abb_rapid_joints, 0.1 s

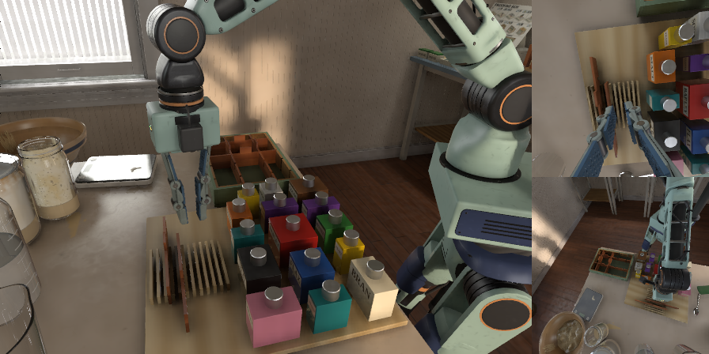R joints -17 42 21 77 -15 64 92, 536 296 128, 0 1 -100, -78 -62 -1, 19. Torso joints 426. Base. Camera 291 762 480, 21 -85 -49, -97 -25 2
MoveAbsJ [-17.1,41.7,21.1,77.3,-15.3,63.5,91.6], vmax, fine, tool0;
g_MoveTo 19.0;
Set_torso [425.6];
Set_base [0.0,0.0,0.0];

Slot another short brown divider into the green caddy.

MoveAbsJ [-23.1,45.7,19.3,71.9,-15.1,64.1,102.0], vmax, fine, tool0;
